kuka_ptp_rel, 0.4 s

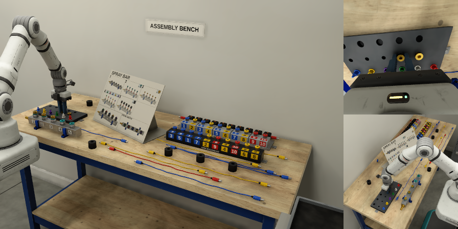R joints -19 43 101 0 36 20, 579 178 31, -1 0 -100, -1 -100 0, 21. Torso joints 547. Base. Camera -716 -1198 741, 82 43 -38, 47 -88 1

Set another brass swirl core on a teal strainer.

PTP_REL {A1 0.16, A2 -1.76, A3 0.61, A4 0.01, A5 1.18, A6 -0.17}
GRIP(10.2)
